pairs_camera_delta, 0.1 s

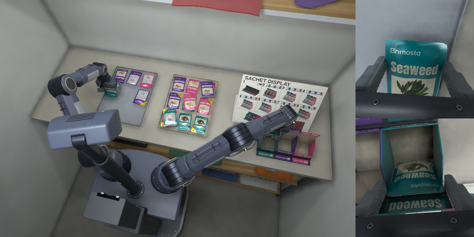R 499 70 1269, 7 39 92, -97 -18 15, 83. L -422 -172 1525, 5 45 89, -98 -15 13, 79. Base. Camera 1305, -5 -45 -89

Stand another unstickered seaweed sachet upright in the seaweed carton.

R: position x=-1 y=-4 z=-9 grip=+12 | L: position x=+10 y=-13 z=-35 rotation rx=-1.0 ry=+0.5 rz=-2.5 grip=-5 | base forward=+0 left=+0 turn_left=+0.0
